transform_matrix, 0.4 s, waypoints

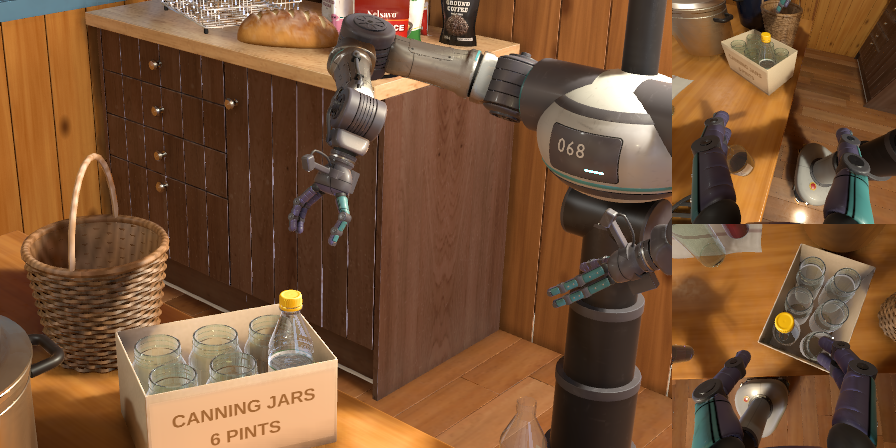R 414 -231 1048, 52 2 -85, 3 -100 -1, 55, tips 0 -34 96, 8 33 97, -8 33 97. L 325 121 1060, 16 -83 -54, -98 -19 1, 83, tips 0 50 96, 8 -49 97, -8 -49 97. Camera 1423 741 1650, -68 -63 -39, -68 73 1
right matrix: 0.851 0.031 0.524 0.414 0.024 -0.999 0.021 -0.231 0.524 -0.006 -0.852 1.048; gripper: 0.055; thumb: 0.000 -0.034 0.096; index: 0.008 0.033 0.097; middle: -0.008 0.033 0.097
left matrix: 0.111 -0.982 0.156 0.325 -0.524 -0.191 -0.830 0.121 0.844 0.011 -0.536 1.060; gripper: 0.083; thumb: 0.000 0.050 0.096; index: 0.008 -0.049 0.097; middle: -0.008 -0.049 0.097

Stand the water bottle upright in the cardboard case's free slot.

right matrix: 0.853 0.031 0.522 0.408 0.024 -0.999 0.021 -0.231 0.522 -0.005 -0.853 1.062; gripper: 0.057; index: 0.008 0.034 0.097
left matrix: 0.111 -0.981 0.156 0.325 -0.524 -0.191 -0.830 0.121 0.844 0.011 -0.535 1.060
